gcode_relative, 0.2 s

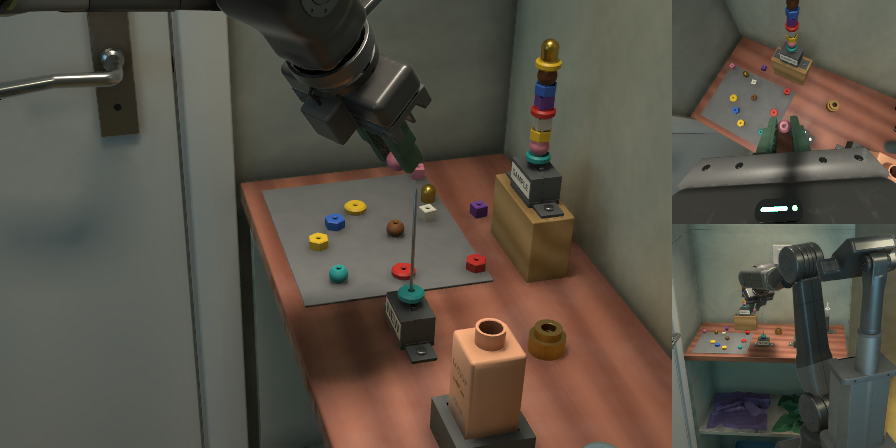R 651 71 1033, 56 10 -82, 17 -99 0, 18. Camera 121 -592 1468, 49 70 -51, 82 -57 0

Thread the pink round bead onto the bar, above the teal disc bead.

G91 G1 X-3.2 Y-23.0 Z5.5 A-0.4 B-0.1 C-0.6 S14.7
